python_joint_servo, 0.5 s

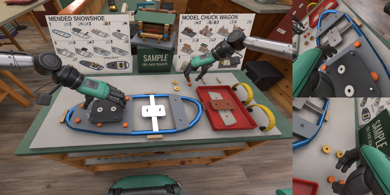R joints 101 54 -107 72 131 -60 -71, 573 -274 884, 0 -1 -100, 27 96 -1, 27, tips 15 26 124, 24 68 125, 6 68 125, -10 40 66, -22 39 59. L joints -43 127 34 117 141 -37 -68, 408 140 894, 0 0 -100, -1 100 0, 96, tips 15 28 113, 21 -122 114, 4 -123 115, -13 -123 111, -29 -118 91. Torso joints 232. Base. Head -3 43. Camera 141 -5 1277, 63 -4 -78, -6 -100 1
right.servo_j([1.760, 0.949, -1.860, 1.258, 2.293, -1.050, -1.237])
right.gripper.move(0.027)
right.move_thumb(0.015, 0.026, 0.124)
right.move_index(0.024, 0.068, 0.125)
right.move_middle(0.006, 0.068, 0.125)
right.move_ring(-0.010, 0.040, 0.066)
right.move_little(-0.022, 0.039, 0.059)
left.servo_j([-0.756, 2.222, 0.590, 2.035, 2.466, -0.646, -1.178])
left.gripper.move(0.096)
left.move_thumb(0.015, 0.028, 0.113)
left.move_index(0.021, -0.122, 0.114)
left.move_middle(0.004, -0.123, 0.115)
left.move_ring(-0.013, -0.123, 0.111)
left.move_little(-0.029, -0.118, 0.091)
torso.move(0.232)
base.move(0.000, 0.000, 0.000)
head.move(-0.061, 0.751)

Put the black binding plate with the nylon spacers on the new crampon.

right.servo_j([1.760, 0.950, -1.860, 1.259, 2.293, -1.050, -1.236])
right.move_little(-0.021, 0.039, 0.060)
left.servo_j([-0.825, 2.229, 0.591, 2.020, 2.448, -0.599, -1.203])
left.move_index(0.021, -0.121, 0.113)
left.move_ring(-0.013, -0.124, 0.111)
left.move_little(-0.028, -0.119, 0.090)
